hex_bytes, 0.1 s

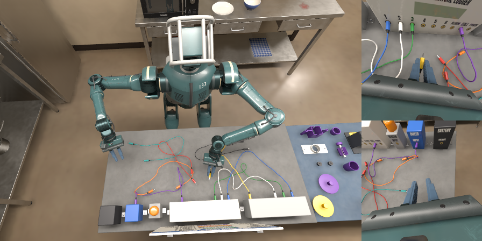R -361 988 270, 22 77 -60, -94 0 -34, 22. L 144 1080 199, -14 76 -63, -98 -2 19, 11. Base. Camera 1159, -2 89 45, 100 2 0

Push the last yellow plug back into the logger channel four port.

800800800800800800CBA89C8158E286E7FB77EFFF800800800
